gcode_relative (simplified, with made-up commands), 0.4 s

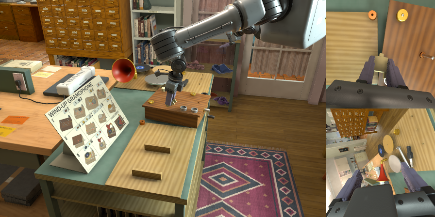R 505 -258 345, 88 -2 -47, -47 -7 -88, 94. L 436 260 148, 20 6 -98, 33 -95 1, 30. Base. Camera -389 1195 798, 60 -64 -49, -73 -68 -1

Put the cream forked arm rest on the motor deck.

T2 G91 G1 X-19.3 Y-39.9 Z10.4 A-5.5 B13.8 C23.4 S0.0
